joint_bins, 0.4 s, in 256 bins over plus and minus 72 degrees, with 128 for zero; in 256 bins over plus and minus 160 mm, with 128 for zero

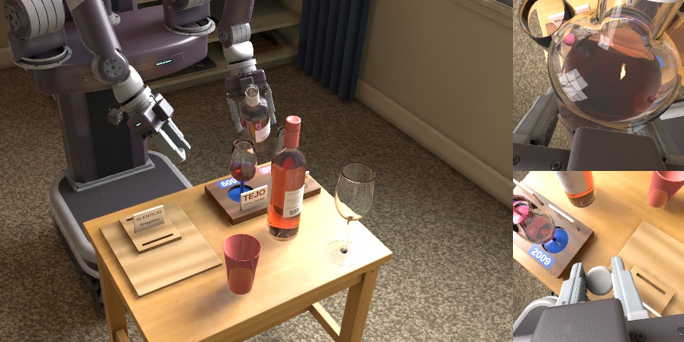R joints -14 -17 82 88 110 19 -136, 421 -26 681, 45 43 -78, 70 -72 1, 30. L joints 11 13 45 133 -7 -40 -30, 334 224 630, 48 1 -88, -38 -90 -22, 76. Torso joints 467. Base. Camera 1357 -473 1416, -66 46 -60, 54 84 5

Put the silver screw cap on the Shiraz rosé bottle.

127 128 117 138 119 128 134 68 145 137 120 132 61 126 148 179 128 128 128 128
